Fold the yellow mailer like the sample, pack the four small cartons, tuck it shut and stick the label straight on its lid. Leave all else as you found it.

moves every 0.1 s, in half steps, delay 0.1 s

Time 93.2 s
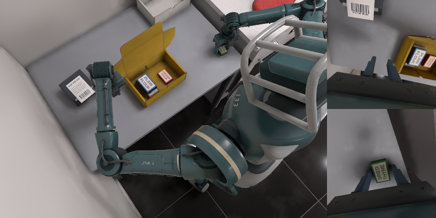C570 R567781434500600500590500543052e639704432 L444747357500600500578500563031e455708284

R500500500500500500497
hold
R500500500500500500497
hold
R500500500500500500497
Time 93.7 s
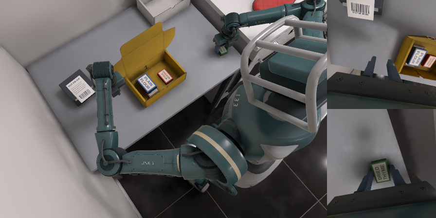C570 R567781434500600500590500543046e639704431 L444747357500600500578500563031e455708284

hold
R500500500500500500497
hold
R500500500500500500497
hold
R500500500500500500497
hold
R500500500500500500497
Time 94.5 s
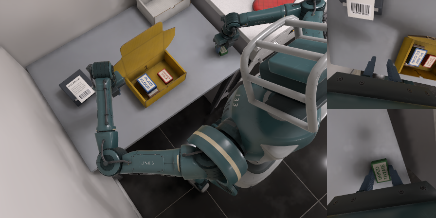C570 R567781434500600500590500543039e639704431 L444747357500600500578500563031e455708284

R500496500
R500476500
R500454500
R500444500
R500448500
R500468500
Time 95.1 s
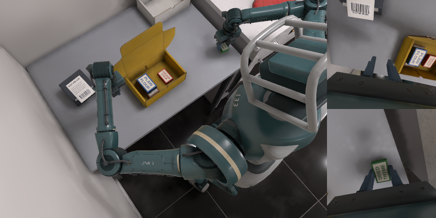C570 R567773434500600500590500543038e641702432 L444747357500600500578500563031e455708284

hold
hold
hold
R461486479500496500500
R423472460500492500500
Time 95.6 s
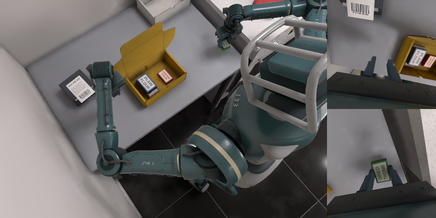C570 R567768434500600500590500543038e641700432 L444747357500600500578500563031e455708284

R406464452500492500500e412504523
R411466453500492500500e408500518
R411468453500492500500e407500512
R408472454499492502500
R408476454499490502500
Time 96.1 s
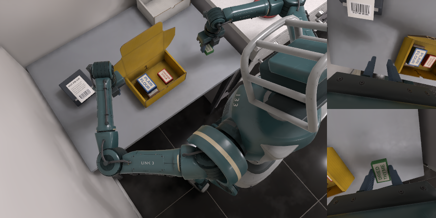C570 R542759421500600500587500550038e618702436 L444747357500600500578500563031e455708284

R409480452500490500500
R406484452500492500500
R406490452500492500500
R407496451500492500500
R407500451499490502500
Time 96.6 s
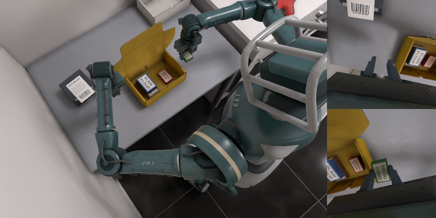C570 R517755408501600500582499557038e591702433 L444747357500600500578500563031e455708284

R406502452499490502500
R409508455502492501500
R436530466502494501500
R464556482
R486572495
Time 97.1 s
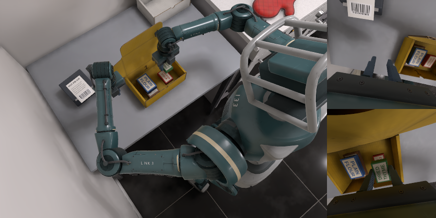C570 R496760397501600500578499563038e568702421 L444747357500600500578500563031e455708284

R497572500
R502556501
R500536500500500500513
R500518500
hold
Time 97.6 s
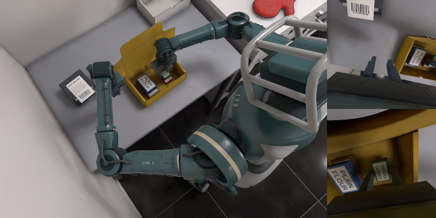C570 R495774397501600500578500563045e566710417 L444747357500600500578500563031e455708284

hold
R502494501
R500460500
R500422500499500502497
R497402500
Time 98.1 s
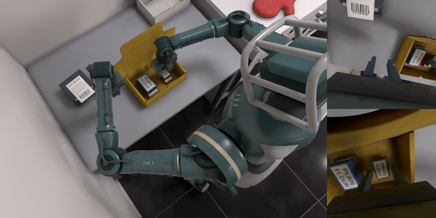C570 R495769397500600500578500563051e566708418 L444747357500600500578500563031e455708284

R497398500500500500500
R496396502501500498497 L499500502
R494396505
R494394505500500500497
R494394505
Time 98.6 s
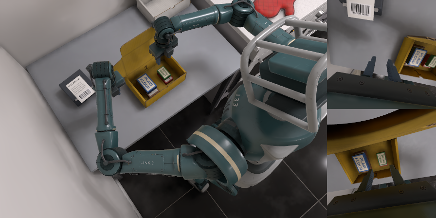C570 R494741398500600500578500563042e565695421 L444747357500600500578500563031e455708284

R494394505500500500497
R494394505e493422490
R493394507498500499497e496410485
R487394511e493414475
R476404520500500500497e480432463
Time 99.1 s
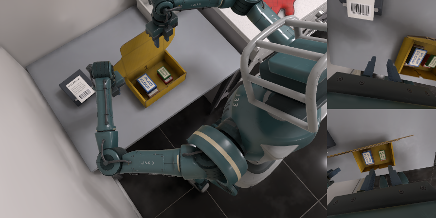C570 R492712399500600500578500563036e563675418 L444747357500600500578500563031e455708284

R463422530
R450470543500500500497
R444518551
R459530540502500501497
R482516519502500501500
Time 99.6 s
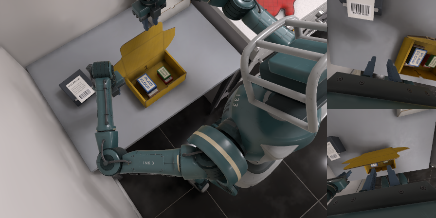C570 R480702409500600499578500563027e554666405 L444747357500600500578500563031e455708284

R497506505502500501497
hold
R499502502500500500497
hold
R501500498500500500497
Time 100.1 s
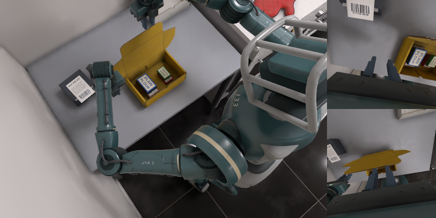C570 R479703410500600500578500563021e552667403 L444747357500600500578500563031e455708284

R501500498
R500500500500500500497
hold
R500500500500500500497
hold
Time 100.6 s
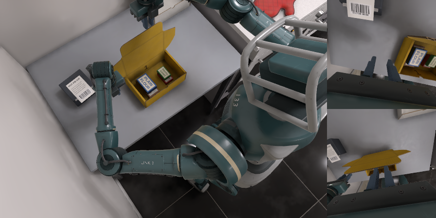C570 R479703410500600500578500563012e552667403 L444747357500600500578500563031e455708284

R500500500500500500497
hold
R500500500500500500497
hold
R500502500500500500495
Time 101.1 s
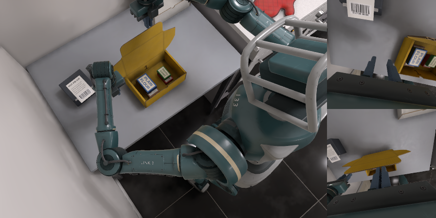C570 R479703410500600500578500563003e552667403 L444747357500600500578500563031e455708284

R499512502
R498526506
R498528506
R499522504500502500500
R499512502
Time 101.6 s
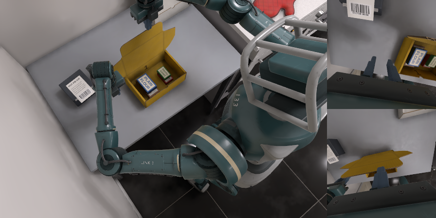C570 R479708411500600500578500563000e552669404 L444747357500600500578500563031e455708284

hold
hold
R509508491
R517508480
R520508475
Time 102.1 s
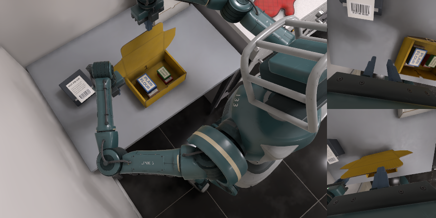C570 R480708410500600500578500562000e553669405 L444747357500600500578500563031e455708284

R520508475
R519508477
R519510477
R519512474 L500500500
R519516474
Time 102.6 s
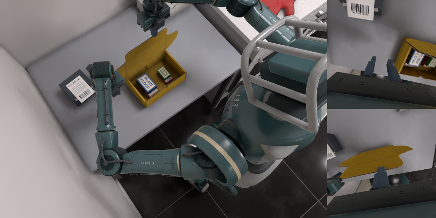C570 R485708403500600500578500562000e558670412 L444747357500600500578500563031e455708284

R519524474
R517536476
R513558482
R506580492
R497588500
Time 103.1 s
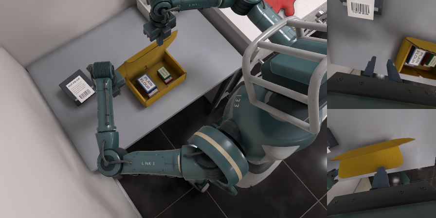C570 R491715397500600500578500562000e562672416 L444747357500600500578500563031e455708284

R495574504
R494562508
R495546506
R511506488
R531468471 L498500503501500498497
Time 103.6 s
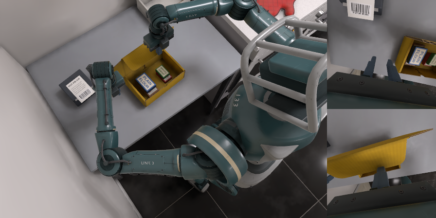C570 R490731398500600500578500562000e562681418 L444747357500600500578500563031e455708284

R552464483497500505500 L490490517510500490500
R565486509493500510500 L481480533518500478497
R572508540488500513500 L477478542521500474500
R576518555486500517500 L476476544521500474497
R579522562486500517500 L475476541521500474500
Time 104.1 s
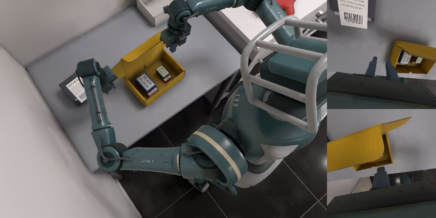C570 R505727400492599494578510562000e576681428 L440743364516598513576479561022e455708287

R577524565486500517500 L475474541521500474497
R566524572483500520500 L474474540521500474500
R551524581482500522500 L476476540520500475497
R517522589483500520500 L485486524513500485500
R482520590483500520500 L494496508505500496497
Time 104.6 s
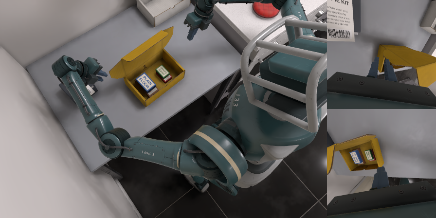C570 R522733419473594479573534559000e609691438 L433736375539587530568451554016e456706299

R454516588484500518500
R444512578488500516500 L500502500500498500497
R462508546495500511500e470504498
R485504514 L500500500500500500497
R497498500
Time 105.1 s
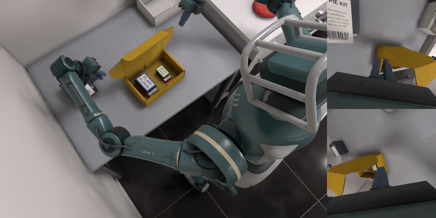C570 R512736437461587469568550554000e607697437 L433736375539586531567450554006e456705300

R498498499500500500500 L500500500500500500497
hold
R500500500
R498500499 L503500500
R486500495500498500500 L516500504500496500500
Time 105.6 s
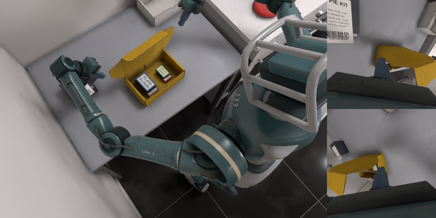C570 R512736437461587469568550554000e606696437 L433736375539586531567450554000e456705300

R475502490500496500500 L526500509500492500500
R471502486500494500500 L523500509
R474500489 L514500508
R480500490500498500500 L508500506
R489500492
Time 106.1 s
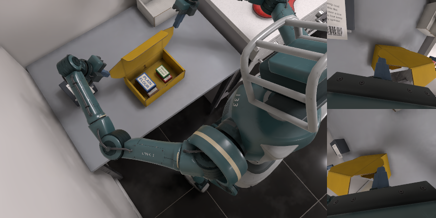C570 R506736435462587467566550556000e600696436 L438736377538587533565450557000e456708298

R495500494
R495500494
hold
hold
R502500487 L509502494
R509502477 L517502487
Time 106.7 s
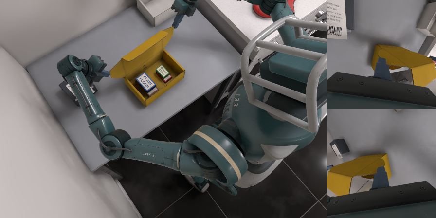C570 R505736434462587468566550557000e599696436 L438736377538587533565450557000e456708298

R513502472 L522504484e497506470
R513504472 L522504484
R511504474 L523506485
R511506471 L526506484
R508506461 L536506484
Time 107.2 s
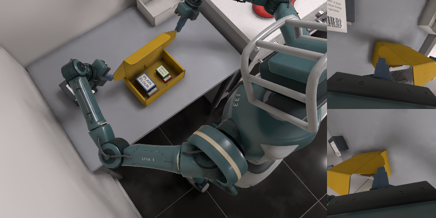C570 R509737429462587468566550557000e604697437 L442736372537587533565450557000e455709291

R506506450 L545506485
R496504443 L552506496
R486504443 L555504505
R475502450 L553502518500500500500
R464500457 L548500529
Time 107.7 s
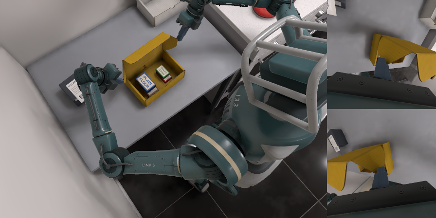C570 R510737417462587468566550557000e605698437 L453737370538587533565450557000e456713284

R456498466497500505500 L541500539503500495500
R451498472493500510500 L535498544507500490500
R448500480487500515500 L528500550513500485500
R455502487486500517500 L519500546514500483500
R497502500499500502500 L498502503501500498500
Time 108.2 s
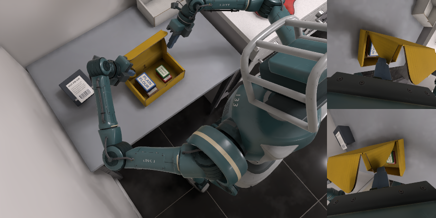C570 R498737408457582463562557554000e596700435 L464737380543582537562443554000e458716290

R541500515513500485500e520470510 L478500459487500515500
R560498533514500483500 L456498444487500518500
R557498551507500490500 L443498452493500510500
R551498559 L435498461
R544498559500502497518 L436496466497498500518
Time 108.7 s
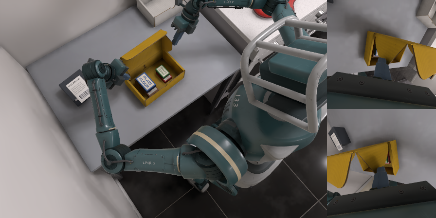C570 R506737415462586467565550557000e602697436 L457737373538586533565449556000e456713287

R525496547497514493500 L450496481491486499500
R506494536495526487533 L464494499485474497532
R493494530494532484500 L472494512482468497500
R490492525496534482529 L477494515482466497528
R484492518494534484500 L484494518482466497500e497482525
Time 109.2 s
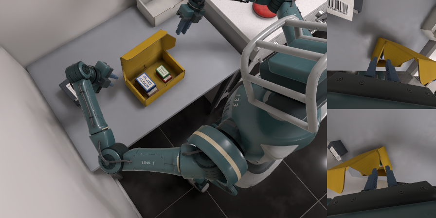C570 R512735427464589470577546544028e606695437 L444735370534589531554454571029e455710288

R478492514494534484521 L491494523482466497520
R471494509494534484500 L496492529482466497500
R466494503494534484513 L501492533482466497512
R464494502494534484500 L503492534484466498500
R467492501494530484500 L504494532484468498500
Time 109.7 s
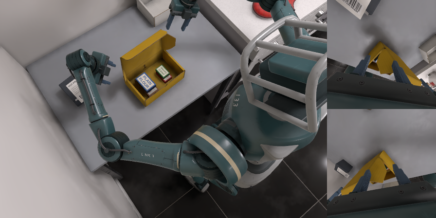C570 R505733430470592476593534514066e596691436 L442733376528592526527467590067e455706297

R480494500497518490500 L502496521491480499500
hold
R500500500500502500500 L500500500500500500500
hold
hold
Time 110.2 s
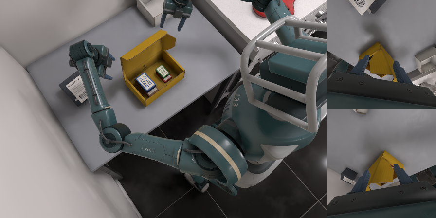C570 R501732430474594478596526499068e589689434 L442732381525594523512473596068e456704302

R474500481 L523500524
R454500462500500500492 L545500544500502500497
R455500456 L550502541
R472502463 L542502523
R478500465 L540500516500500500497
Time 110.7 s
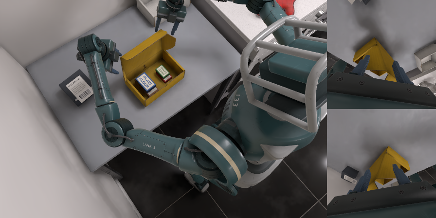C570 R493733424474594478597526498060e582689431 L449733387525594522513474596065e458705307

R483502466 L537502514
R496508465504500505500 L534508500504500501500
R514516463507500507500 L533514484506500505500
R524522463509500509500 L533520472510500507500e491524447
R528526464509500509500 L532526466511500508500e491524437
